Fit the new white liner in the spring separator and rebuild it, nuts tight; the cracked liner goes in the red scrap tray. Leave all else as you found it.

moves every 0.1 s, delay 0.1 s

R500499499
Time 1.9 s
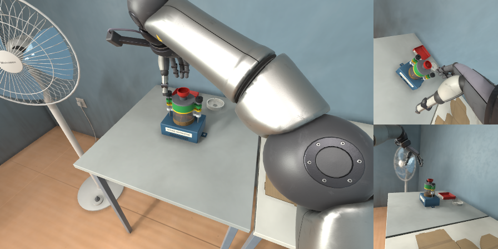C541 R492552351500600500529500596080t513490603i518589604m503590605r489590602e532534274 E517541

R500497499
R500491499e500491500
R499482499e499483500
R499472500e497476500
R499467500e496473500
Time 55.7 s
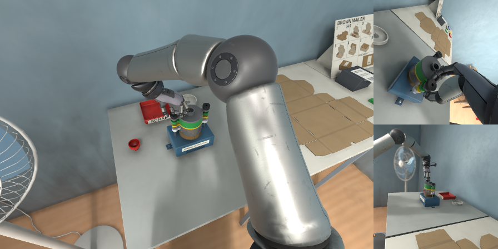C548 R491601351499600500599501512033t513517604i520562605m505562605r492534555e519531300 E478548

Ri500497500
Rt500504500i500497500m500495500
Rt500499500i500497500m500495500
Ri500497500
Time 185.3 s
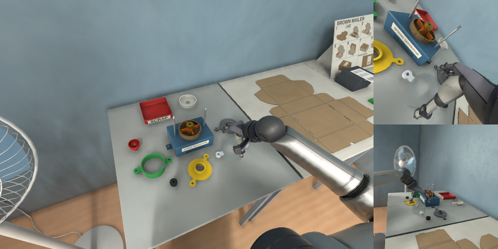C548 R543628342500600500463500593080t513482599i518596600m504597601r489597598e601592265 E478548

hold
Rt500501501i500499501r500499500
Rt500503502i501497502m500498501r500481503
Rt500505503i502494503m501495502r500453493
Rt500506503i502494503m502494503r502441468
Rm502495503r502459458
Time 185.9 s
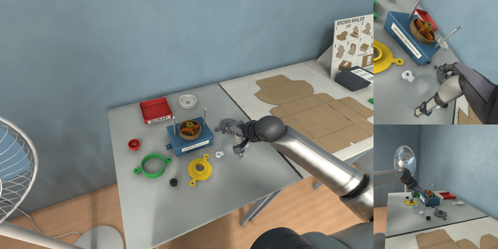C548 R543628342500600500463500593080t513485601i519592603m504594603r489563598e601592265 E478548

Rm501497502r502483465
Rr501497484
hold
Rr500500498
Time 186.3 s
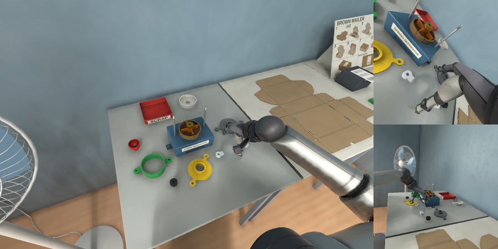C548 R543628342500600500463500593080t513489603i520590604m505590605r492534557e601592265 E478548

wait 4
R499497500500501500500t500503501i500498501m500499500
R496485502500505500500t500514501i500487501m500491500
R491472504500511500500t500516501i500484501m500488500
R480463507500526500500t500513500m500488500
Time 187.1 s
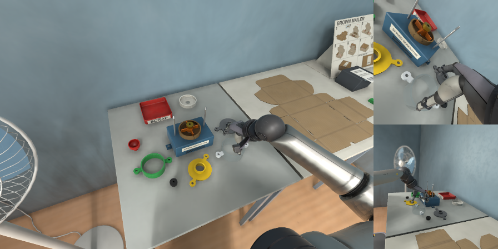C548 R542626343500600500466500594073t513497605i520581606m505585605r492534556e601591266 E478548

R469461511499540500500t500510500i500489500m500488500
R461463514500552500500t500512500i500488500m500488500
R458465517500559500500t500507500i500495500m500488500e446394571
R455467518501563499500t500505500i500495500m500495500e425403567
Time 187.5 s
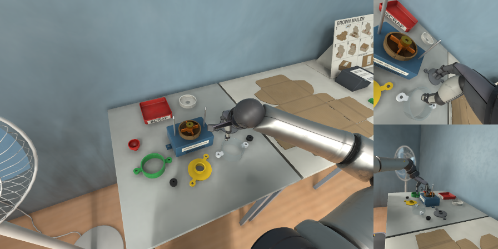C548 R533614346500600498508502600043t513512605i520566605m505569605r492534556e597573280 E478548

R451467518502566499500t500503500m500495500e407422560
R447467518502567499500t500504500i500496500m500499500r500500499e399444551
R446467517502568500500t500502500i500499500m500498500e395460539
R448479515501563500500t500505499i500496499m500497499e397472526
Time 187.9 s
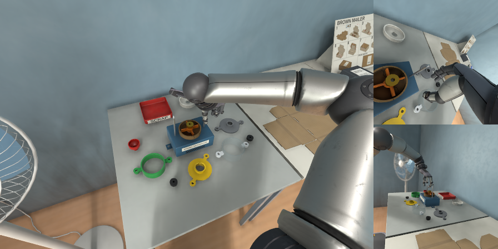C548 R517602353500600499579500561034t513516605i520563605m505564605r492534555e563542303 E478548

R454500512501556500500t499500500i500500499m500499500e404485517
R465524509501542500500t500499500i500501500r500500501e421497511
R479543506501526500500
R490549503
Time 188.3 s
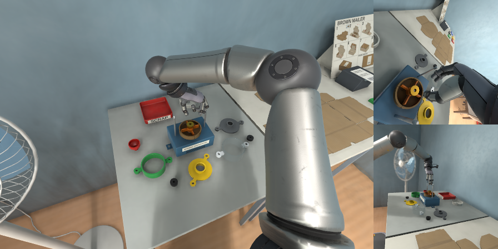C548 R506605357500600499599500516033t512517604i520562605m505563605r492534555e541539308 E478548

R497544500
R499531499
R500517498
hold
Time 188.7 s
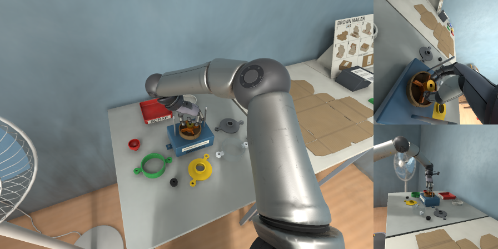C548 R504618357500600499600500509034t513516604i520563605m505563605r492534556e533544310 E478548

R500502499
hold
hold
hold
hold
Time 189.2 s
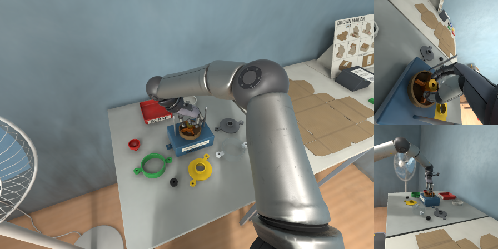C548 R504620357500600499600500510034t513516604i520563605m505563605r492534556e533544311 E478548

R499498498501500500500t500505500i500495500m500495500
hold
R500498497i500495500m500495500
R500499498t500504500i500495500m500495500
Rt500504500i500495500m500495500
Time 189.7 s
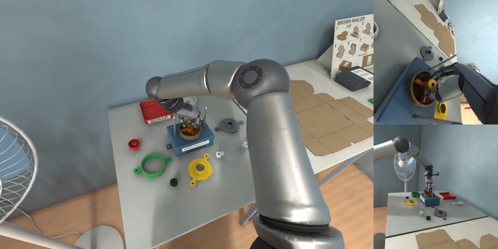C548 R504619357500600500600500510023t513521605i520557605m505556606r492534556e533544310 E478548

Rt500499500i500495500m500495500
Rt501511498i499495499m500495498r500500499
R499499499t504532486i498485494m499485492r500500498
Rt507548469i496476488m499477486r500500497
Rt508549463i496474486m499475484
Rt509549463i495473486m499474484r500500498
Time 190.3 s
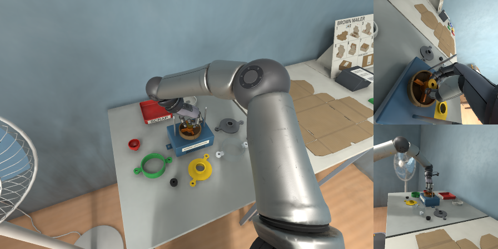C548 R504619357500600500600500510017t513524604i521554605m504554605r492534554e533544310 E478548

Rt509548464m500473484r500500498
Ri495472486r500500498
Rt509548463r500500498
hold
Rr500500498
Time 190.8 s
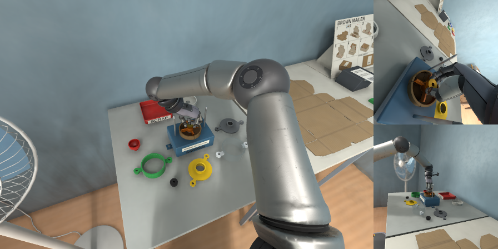C548 R504619357500600500600500510017t513525604i520554605m504554605r492534551e533544310 E478548

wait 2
R500499499500495500500r500501498
R500499499500491500500
R500499499501487500500
R500499500501486500500
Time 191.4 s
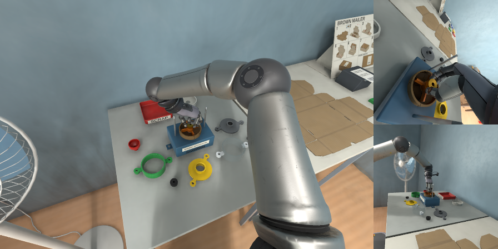C548 R504619357500600500599500514017t513525604i520554605m504554605r492535548e533543310 E478548

R500498500500489500500r500501499
Re506500500
hold
hold
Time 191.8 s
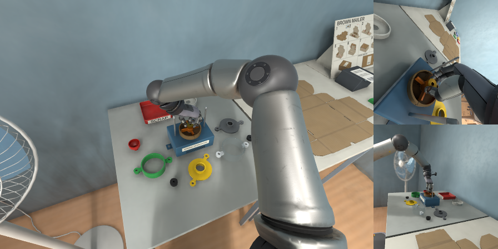C548 R504619357500600500597500526016t516525604i520555605m504553605r492536547e535542310 E478548

hold
hold
hold
R499499501501495500500t504548464i496471485m499475485
R499499501501491500500
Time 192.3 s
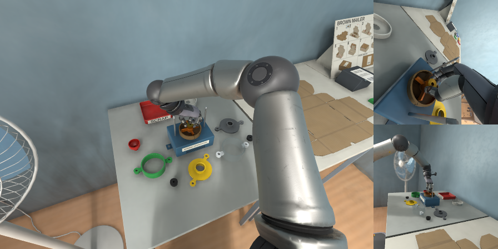C548 R504619357500600500596500527016t516525604i520555605m504553605r492536547e536542310 E478548

R499499501501491500500
hold
hold
hold
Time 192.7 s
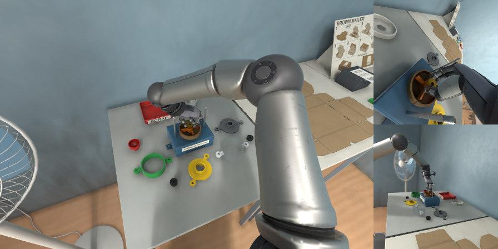C548 R504620357500600500594499535016t518525604i520555605m504552605r492536547e536542310 E478548

hold
hold
Rt501548464
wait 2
R499499502500495501500
R499499502500491501500
R499498502500490500500
hold
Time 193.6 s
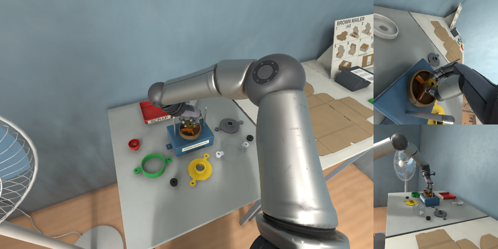C548 R504619357500600500593500538016t517525604i520555605m504552605r492536547e537541309 E478548

R498499502
Rt499548464m499477486
hold
hold
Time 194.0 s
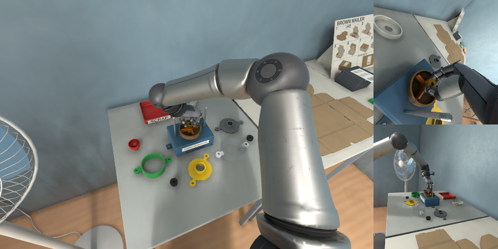C548 R504619357500600500591500543016t518525604i520555605m504552604r492536547e538541309 E478548

hold
R498499502501494500500
R498499502501490500500
hold
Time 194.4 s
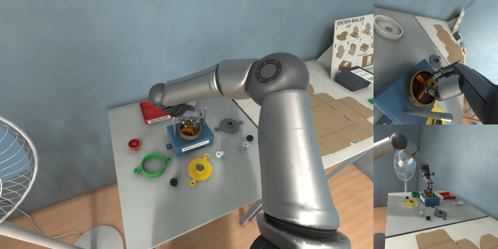C548 R504620357500600500590500543016t517525604i520555605m504552605r492536547e538540309 E478548

R498499502500494501500
hold
hold
hold
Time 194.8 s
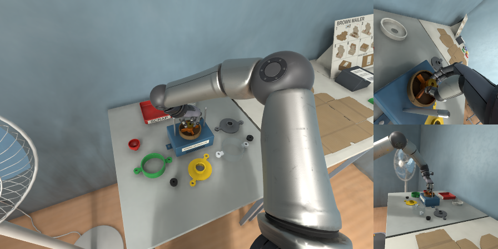C548 R504619357500600500587500550016t516525604i520555605m504553605r492536547e539540309 E478548

hold
hold
Rt498545470i496475488m499478487
R499499501500495500500t496539477i497478491m500480490r500501500
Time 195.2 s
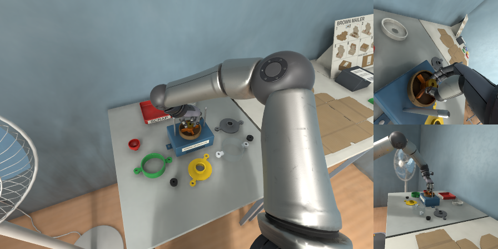C548 R504619357500600500587500550017t514525604i520555605m504553605r492536547e539540309 E478548

R500499501500476500500t496533484i497483494m500483493e519496496
R501498498500453500500t507526490i495492497m499484494
R501497497500435500500t515517496i495497499m499483493e553494487
R501497496500428500500t519516497i496495498
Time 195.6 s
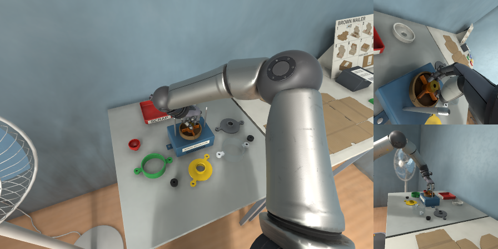C548 R504620357500600500575500567007t493532599i522547603m507556606r492537547e544539307 E478548

R500498497500431500500t519516496m497487494
R497498497500437500500t517516496
R496498497501442500500t515516495m497491496e545513485
R495498496500446500500t513512496i498490497e538514487
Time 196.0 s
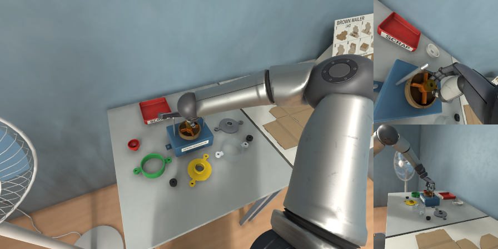C548 R504620358500600500501500600003t501535600i520552605m506549604r492537547e564540301 E478548

R495498496500447500500m499494497e531514489
R495498496500449500500i499489496e524515493
R495498496501450501500e521520496
R495498495501452501500t512511496e520529500
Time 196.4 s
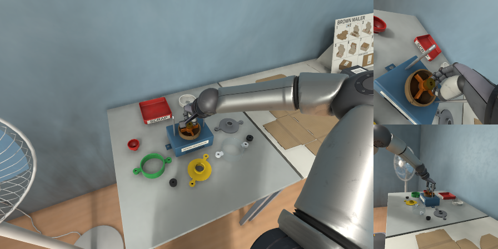C548 R504619357501600499452501588004t502534600i520554606m505548603r492537547e571543298 E478548

R496498495501452501500i498489496
R497498494500451500500
R497498494500449500500
R498498494499447501500t512514496i498486496m500492497
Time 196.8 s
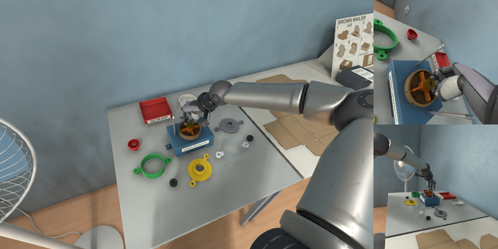C548 R504619357501600501415501552004t502534600i520554605m505548603r492537547e577552299 E478548

R498498494499441501500
R499498493499433501500
R500499493499427500500
R501499493499423501500
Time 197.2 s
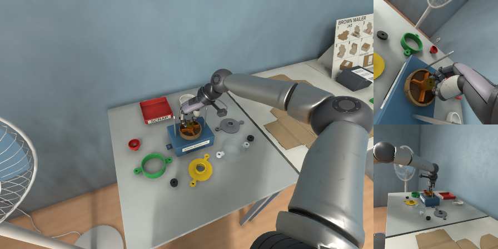C548 R504619358501600501400501493003t502535601i521554606m505548604r492537547e572559305 E478548

R502499494499422500500
R503499494499424500500
R503498495499442500500
R504499497498465500500
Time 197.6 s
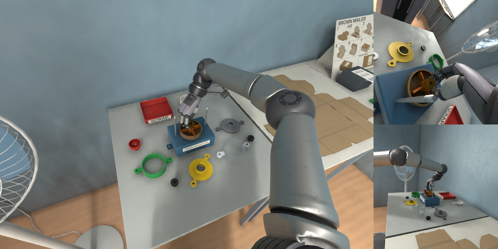C548 R504619357500600502439501421003t502535601i521554606m505548604r492537547e553563314 E478548

R505499498
hold
hold
hold
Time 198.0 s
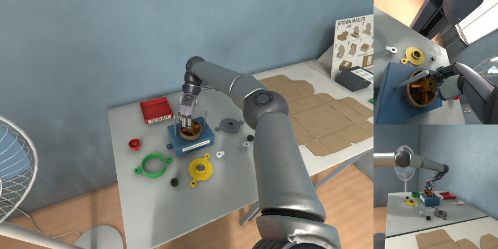C548 R503619356499600500466500406002t501535601i521552605m505547604r492537547e544564316 E478548

Rt513512496i497489496m499494497r500499501
Rt512501500i498497498m500502499r500498503
Rt511486503i500508500m500513501r500498506
Rt510480504i500512500m500518502r500498508
Rt512480503i500512500m500517501
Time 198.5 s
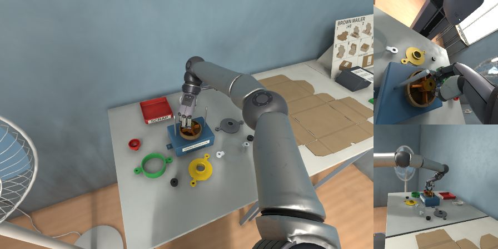C548 R503619357499600500466500406009t502531601i520555605m505551604r492535550e543564316 E478548

Rt511486501i499508500m500508501
Rt503495500i499503500m500502500
Rt499500500
Rt498502500i500499500
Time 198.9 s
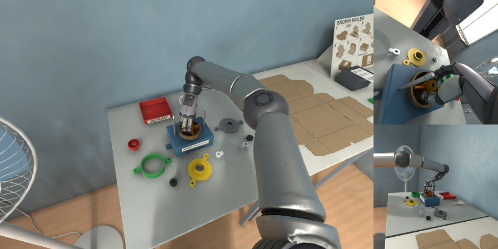C548 R504619357500600500466500406043t515511605i520566605m505566605r492534556e543564316 E478548

hold
hold
R499499499501503500500t500501500e506504500
R499499499501510500500t500507499i500497499m500497499r500500499e512502499
R500499499501530500500t500503500i500497500m500497500r500501500
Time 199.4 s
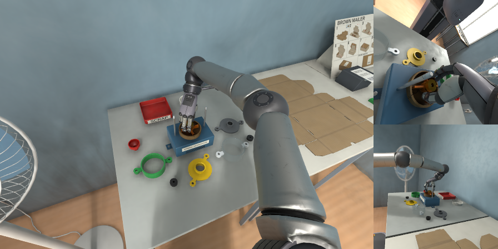C548 R504619357500600500465500406040t513513605i520566605m505566605r492534556e543565316 E478548

R500499499500552500500t500506500i500497500m500497500r500500499
R501498499500569500500t501513497i499493499m500493498r500500498
R500498499500576501500t500503500i500498500m500498500r500499500
R499498498500577502500t499496500i500501500m500501500r500500501
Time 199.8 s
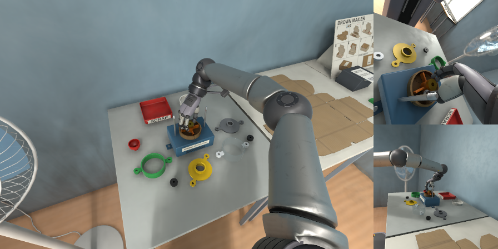C548 R504619357501600501428502431028t513520604i520561605m505561605r492534554e556563313 E478548

R498498498500574502500t499493501m500503501e554489468
R498498498500568503500
R498497498500561503500
R497498498500555503500
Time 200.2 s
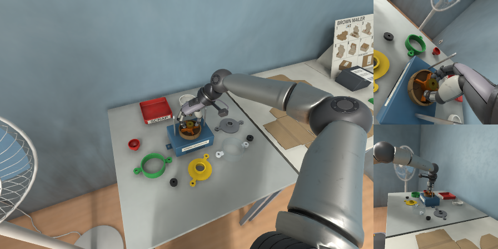C548 R504619357502600501401502515033t512517604i520562605m505562605r492534555e576557302 E478548

R497498498500552502500
R498498499500549502500
R499498499501547501500
R500498499501547501500
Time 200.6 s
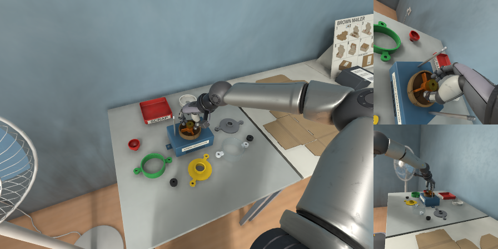C548 R504619357501600500421501562033t512516604i520562605m505562605r492534555e576548299 E478548

R500498500500548501500
R500498500500550501500
R499499501501551501500
R499499501501556501500
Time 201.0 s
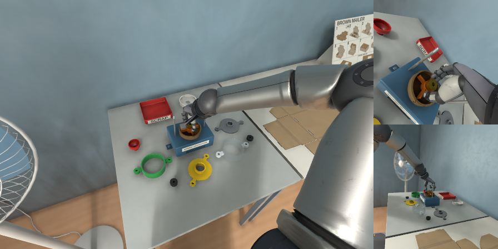C548 R504619356501600499462501593033t512516604i520562605m505562605r492534555e566536298 E478548

R498499500501565501500
R499499500501572500500
R499499499501577500500e439502516
R499499499501578500500
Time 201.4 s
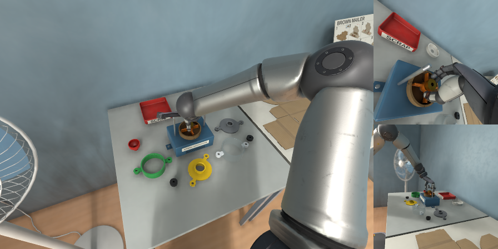C548 R504619357500600499529501596033t512516604i520562605m505562605r492534555e551533302 E478548

R499499498501579500500e448519516
R499499498500579500500
R498499497500579500500e460532516
R498499497500565500500
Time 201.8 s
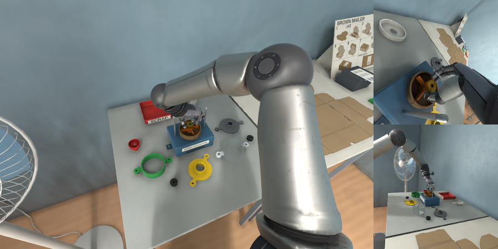C548 R505619357500600501592500539033t512516604i520562605m505562605r492534555e534537307 E478548

R498499497500542500500
hold
hold
hold
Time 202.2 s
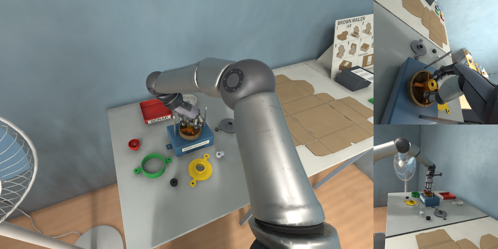C548 R504619357500600501598500482033t512516604i520562605m505562605r492534555e527544310 E478548

hold
Rt500504500i500497500m500496500
Rt500505500i500496500
Rt500505500m500496500
Rt500504500i500496500m500496500
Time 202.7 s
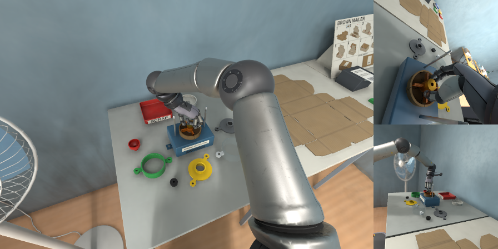C548 R504619357500600501598500481028t512519604i520560605m505559605r492534555e526544310 E478548

Rt500504500i500496500m500496500
Rt500499500m500496500
Rt501500500i500501500m501500500
Rt501508498i499497499m500497499r500500499
Rt502516496i499494499m500494498r500500497
hold
